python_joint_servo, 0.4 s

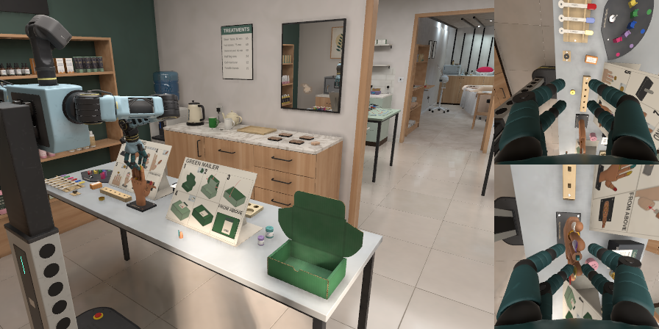R joints 87 25 -108 114 -111 68 -88, 388 -10 1023, 16 10 -98, 98 4 17, 31, tips 19 -24 131, 19 24 131, -19 15 133, -19 -12 133. L joints 65 103 -68 123 -87 85 23, 335 430 1130, 0 0 -100, 100 4 0, 32, tips 19 24 131, 19 -24 131, -19 -24 131, -19 24 131. Torso joints 863. Base. Camera -560 -1363 1515, 77 57 -30, 59 -81 -1
right.servo_j([1.523, 0.429, -1.886, 1.992, -1.935, 1.189, -1.533])
right.gripper.move(0.031)
right.move_thumb(0.019, -0.024, 0.131)
right.move_index(0.019, 0.024, 0.131)
right.move_middle(-0.019, 0.015, 0.133)
right.move_ring(-0.019, -0.012, 0.133)
left.servo_j([1.131, 1.805, -1.183, 2.153, -1.515, 1.481, 0.410])
left.gripper.move(0.032)
left.move_thumb(0.019, 0.024, 0.131)
left.move_index(0.019, -0.024, 0.131)
left.move_middle(-0.019, -0.024, 0.131)
left.move_ring(-0.019, 0.024, 0.131)
torso.move(0.863)
base.move(0.000, 0.000, 0.000)

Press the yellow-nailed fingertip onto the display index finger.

right.servo_j([1.507, 0.481, -1.885, 2.012, -1.946, 1.134, -1.555])
right.gripper.move(0.032)
right.move_middle(-0.019, 0.001, 0.129)
right.move_ring(-0.019, -0.001, 0.129)
left.servo_j([1.131, 1.802, -1.181, 2.152, -1.515, 1.483, 0.411])
left.move_index(0.019, -0.025, 0.131)
left.move_ring(-0.019, 0.025, 0.132)
